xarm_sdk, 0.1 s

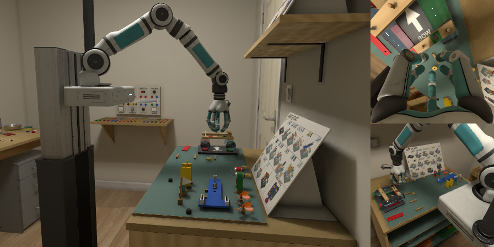R 607 213 1011, 1 0 -100, 10 -99 0, 36, tips 0 -26 147, 24 -8 146, 16 21 146, -16 21 147, -25 -8 147. Base. Camera 600 -1149 1245, -12 98 -15, 99 12 1
arm.set_servo_cartesian([606.7, 213.3, 1011.4, -180.0, -0.3, 5.9])
arm.set_gripper_position(194)
arm.move_thumb(0.0, -26.4, 146.8)
arm.move_index(24.3, -7.8, 146.2)
arm.move_middle(15.6, 20.7, 146.3)
arm.move_ring(-15.5, 20.8, 146.6)
arm.move_little(-24.9, -8.2, 146.8)
base.move(0.0, 0.0, 0.0)

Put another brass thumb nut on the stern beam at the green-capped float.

arm.set_servo_cartesian([585.5, 161.9, 1005.0, -180.0, 0.0, 26.0])
arm.set_gripper_position(195)
arm.move_thumb(0.0, -26.5, 146.2)
arm.move_index(24.4, -7.9, 146.1)
arm.move_middle(16.0, 20.5, 146.3)
arm.move_ring(-15.5, 20.9, 146.6)
arm.move_little(-24.9, -8.1, 146.8)
base.move(-0.1, 0.0, 0.0)
